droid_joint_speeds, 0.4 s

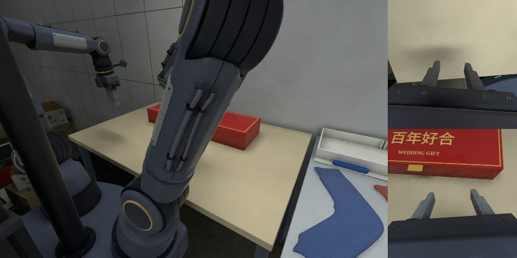R joints -90 -4 -55 126 -62 45 68, 419 -133 167, 67 1 -75, 0 -100 0, 69. L joints -62 5 -60 99 -15 75 -14, 399 259 180, 8 -3 -100, -33 -94 0, 46. Torso joints 363. Base. Camera -175 -413 433, 80 41 -44, 44 -90 -3

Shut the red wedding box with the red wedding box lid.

done
